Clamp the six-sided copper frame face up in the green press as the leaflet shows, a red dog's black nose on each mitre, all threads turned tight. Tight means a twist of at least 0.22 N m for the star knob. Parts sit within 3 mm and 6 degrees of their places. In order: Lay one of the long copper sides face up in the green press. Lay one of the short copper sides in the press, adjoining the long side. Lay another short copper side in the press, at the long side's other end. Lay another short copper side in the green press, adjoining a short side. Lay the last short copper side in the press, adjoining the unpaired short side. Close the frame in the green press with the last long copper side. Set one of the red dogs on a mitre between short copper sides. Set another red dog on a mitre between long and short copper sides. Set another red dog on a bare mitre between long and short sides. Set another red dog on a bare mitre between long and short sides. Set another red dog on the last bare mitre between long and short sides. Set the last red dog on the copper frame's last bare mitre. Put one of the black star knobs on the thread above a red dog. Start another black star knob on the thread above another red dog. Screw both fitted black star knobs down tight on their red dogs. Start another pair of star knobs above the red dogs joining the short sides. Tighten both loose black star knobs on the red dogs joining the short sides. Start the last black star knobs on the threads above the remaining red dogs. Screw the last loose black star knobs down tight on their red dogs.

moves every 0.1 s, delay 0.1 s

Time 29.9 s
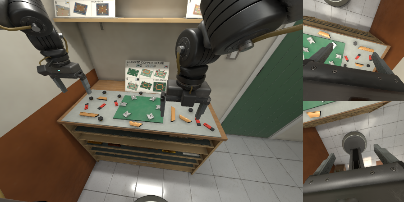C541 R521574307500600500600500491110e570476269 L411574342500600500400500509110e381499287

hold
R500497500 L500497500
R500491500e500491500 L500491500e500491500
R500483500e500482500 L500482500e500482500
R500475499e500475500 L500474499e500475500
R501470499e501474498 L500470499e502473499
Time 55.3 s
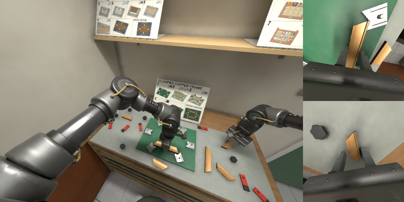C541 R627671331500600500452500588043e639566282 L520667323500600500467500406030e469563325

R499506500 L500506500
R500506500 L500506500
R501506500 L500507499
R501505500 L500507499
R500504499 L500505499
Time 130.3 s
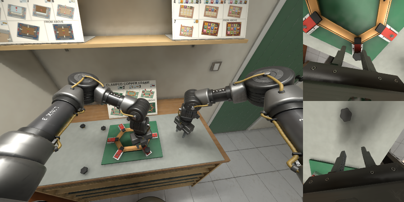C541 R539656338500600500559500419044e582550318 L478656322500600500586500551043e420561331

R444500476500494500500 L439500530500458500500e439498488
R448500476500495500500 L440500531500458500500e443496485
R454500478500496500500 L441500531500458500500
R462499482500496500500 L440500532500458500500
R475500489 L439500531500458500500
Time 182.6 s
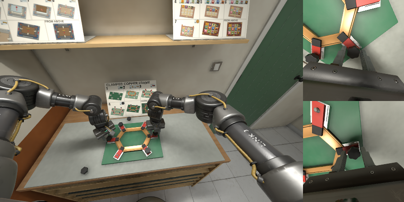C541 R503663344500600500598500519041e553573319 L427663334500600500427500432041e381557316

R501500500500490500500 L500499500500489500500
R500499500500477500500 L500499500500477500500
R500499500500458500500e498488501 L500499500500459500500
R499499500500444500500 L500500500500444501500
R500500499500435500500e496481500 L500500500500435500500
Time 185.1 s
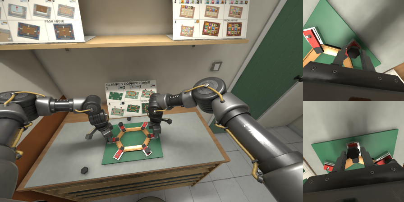C541 R503663344500600500529500404041e548560319 L427663334500600501425500566041e376569312

R500500500500463500483 L500500499500462500483
R500500499500480500500 L500500500500480500500
R500500500 L500500500500492500500
hold
hold
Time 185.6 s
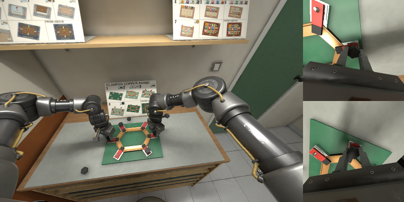C541 R503663344500600501568500427030e548559319 L427663334500600501403500526030e376570312

L501500500500500500493
R500500500500502500492 L500500500500502500500
R500500500500510500500 L500500500500511500500
R500500500500523500500 L500500500500523500500
R500500500500541500500 L501500500500541500500
R500500500500556500500 L501500500500555500500e501492502
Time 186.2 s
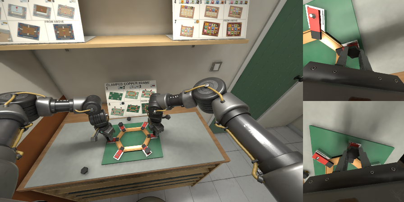C541 R503663344500600501552500415030e548560319 L427663334500600501410500544030e376570312

R500500500500564500500 L501500500500564500500
R500500500500567501500 L501500500500567500500
R500500500500567501500 L501500500500567500500
R500500500500567500500e503512499 L501500500500567500500
R500500499500566500500e500505500 L501500500500567500500
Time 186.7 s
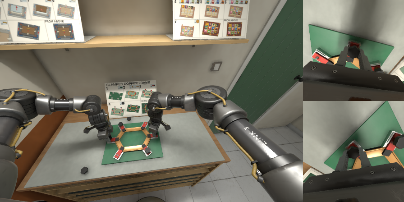C541 R503663344500600500451500413030e552568319 L427663334500600500495500600030e377567312

R500500499500567500500e501501500 L501500499500567500500e505491502
R500500499500567501500e501501501 L501500499500567500500
R500500499500567500500e499498500 L501500499500568500500
R500500499500566500500e500500500 L501500499500567500500
R500500499500567500500e501503500 L501500499500567500500
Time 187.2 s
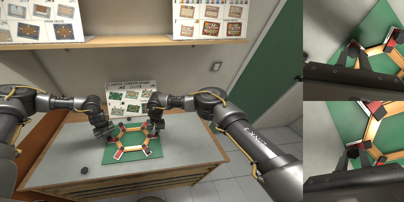C541 R503663344500600500400501505030e552569319 L427663334501600500587499549030e378564313

R500500499500567500500e501502500 L501500499500566500500
R500500499500567500500e500499500 L501500499500567500500
R500500499500567500500e500499500 L500500499500567500500
R500500499500567500500e501501500 L500500499500567500500
R499500499500566500500e500501500 L500500499500567500500
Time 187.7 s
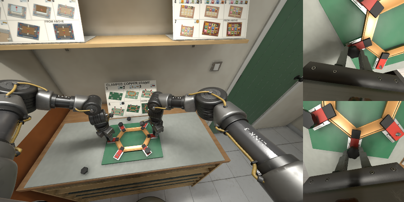C541 R503663344500600500471500596030e552570319 L427663334500600500576500435030e380560315

R499500500500567500500e499499500 L500500500500568500500e502498500
R499500500500567500500e499499500 L500500500500567500500e500503500
R499500500500568500500e500500500 L500500500500567500500
R499500500500567500500e500500500 L500500500500566500500
R500500500500565500500e501501500 L500500500500565500500
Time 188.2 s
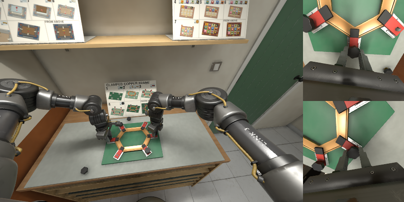C541 R503663344500600500565500576030e552570319 L427663334500600500486500401030e380559315

R500500500500553500500 L500500500500553500500
R500500500500538500511 L500500500500538500511
R500500500500520500500 L500499500500520500500
L500499500500509500500
hold
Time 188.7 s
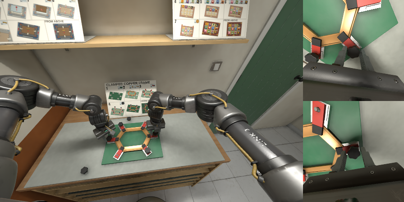C541 R503663344500600500598500519041e553572319 L427663334500600500427500432041e381557316

hold
hold
R500500500500490500500 L500500500500489500500
R500500500500477500500 L500500500500476500500
R500500500500458500500e496487501 L500500500500458500500
R500500500500444500500 L500500499500444500500
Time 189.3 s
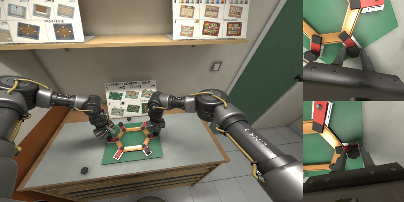C541 R503663344500600500593500537041e552570319 L427663334500600500441500419041e381558316

R500499500500435500500 L500500500500435500500
R499500499500433500500 L500500499500433500500e497507499
R500500500500433500500 L500500500500433500500
R500500500500433500500 L501500500500433501500
R501499500500433500500 L500500500500433501500
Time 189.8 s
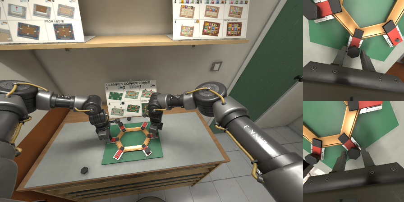C541 R503663344500600500523500597041e550563319 L427663334500600500532500405041e379561315

R500499499500433500500e497493500 L501500500500433500500e497506497
R501500500500433500500e499499501 L500500500501433500500
R500500500500434500500e501504501 L500500499500434500500
R500500500500433500500e500502500 L501500499500433501500
R500500499500434500500e499499501 L500500500500433500500
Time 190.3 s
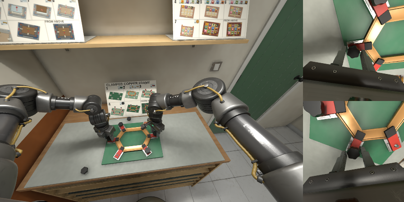C541 R503663344500600500416500555041e548561319 L427663334501600500600499498041e378565313

R500499500500434500500e499498501 L500500500500433500500
R500499500500433500500e500500501 L499500500500433500500
R500500500500433500500e500501501 L500500499500434501500
R501500500500433501500e502498500 L501499500500434501500
R501500500500433501500e502498500 L501500500500433500500
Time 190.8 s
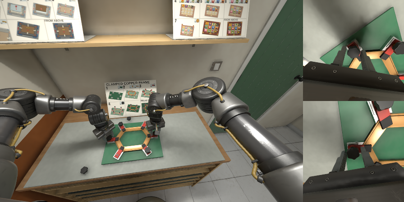C541 R503663344501600500409501459041e548560319 L427663334501600500556500583041e377567312

R500501500500434500500e500502500 L500500500500433500500
R500500500500433500500e500501501 L500500500500433500500
R499499500500433500500e501502500 L500500500500433500500
R500499500500433500500e501498500 L500500500500433500500e502497501
R501500500500436500500e500500501 L501500500500436500500
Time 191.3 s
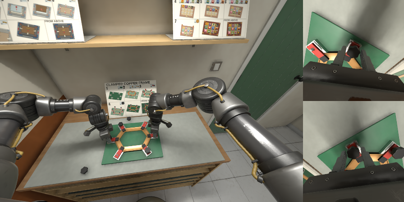C541 R503663344500600500497500400041e548560319 L427663334500600500450500586041e376570312

R501501500500447500500 L501499500500447500500
R500500500500462500483 L500499500500462500483
R500500499500480500500 L499500500500480500500
L500500499500492500500
hold
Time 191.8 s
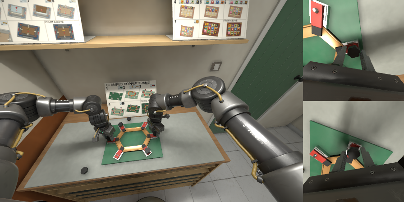C541 R503663344500600500568500427033e548559319 L427663334500600500403500526030e376570312

hold
R500500500500500500500
R500500500500502500491 L500500499500502500493
R500500500500511500500 L500500499500511500500
R500500500500523500500 L500500499500523500500e502495502
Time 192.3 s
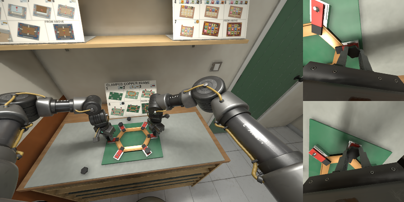C541 R503663344500600500567500426030e547559319 L427663334500600500404500527030e376570312

R500500500500541500500 L500500499500541500500
R500500500500556500500 L500500499500556500500
R500500500500564500500 L500500499500565500500
R500500500500566500500 L500500499500567500500e502493502
R501500500500567500500 L500500500500567500500
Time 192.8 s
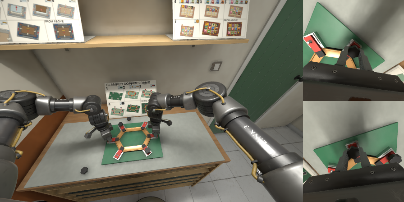C541 R503663344500600500482500402030e551566319 L427663334500600500463500593030e377568312

R501500500500566500500 L500500500500566500500
R500500499500566500500e503508500 L500500500500566500500e504493502
R500500499500567500500e500501500 L500500500500567500500
R500500499500567500500e500499500 L500500500500567500500
R500500499500567500500e500501500 L500500500500567500500
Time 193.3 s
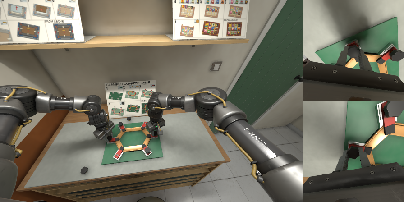C541 R503663344500600500408500462030e552570319 L427663334500600500558500582030e378565313

R500500499500566500500e500499500 L500500500500567500500
R500500499500566500500e500499500 L500500500500567500500
R500500499500567500500e501501500 L500500500500567500500
R499500499500566500500e500502500 L500500500500566500500
R499500499500566500500e499499500 L500500500500566500500
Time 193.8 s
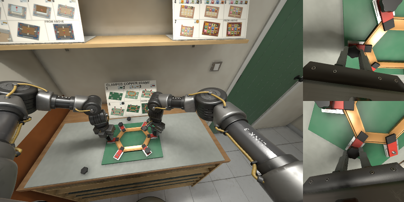C541 R503663344500600500425500566030e552570319 L427663334500600500599500484030e379561314

R499500499500567500500e499499500 L500500500500567500500
R499500499500567500500e500501500 L501500500500567500500e503498503
R499500499500567500500e500500500 L501500500500567500500e500503500
R499500500500567500500e499499500 L501500500500567500500
R499500500500567500500e498499500 L501500500500567500500
